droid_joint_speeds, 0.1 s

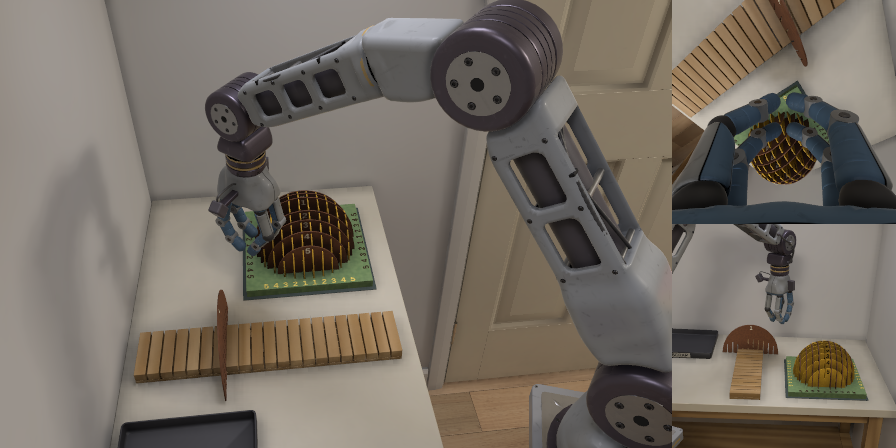R joints 19 31 88 -1 58 -6, 878 -204 165, 3 -3 -100, 98 -21 4, 5, tips 18 -11 146, 18 10 146, -18 10 146, -18 -11 146. Torso joints 352. Base. Camera 566 536 854, 17 -75 -64, -97 -23 0

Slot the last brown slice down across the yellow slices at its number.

[-0.23, 0.02, 0.07, 0.03, -0.05, -0.49, 0.96, 0.000, 0.000, 0.000, 0.000, 0.000, 0.000, 0.000, 0.000, 0.000, 0.000, 0.000, 0.000, 0.000, 0.000, 0.000, 0.00]
